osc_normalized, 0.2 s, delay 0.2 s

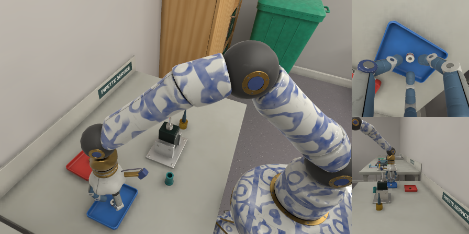R 554 196 806, 0 0 -100, 1 100 0, 31, tips 0 -24 146, 21 12 146, -20 12 146. Base. Camera 319 432 1433, 21 -69 -69, -93 -37 9

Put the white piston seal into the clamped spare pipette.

[0.000, 0.001, -0.028, 0.000, 0.000, 0.000, 0.56, 0.000, 0.000, 0.000, 0.000, 0.000, 0.000, 0.000, 0.000, 0.000, 0.000, 0.000, 0.000]
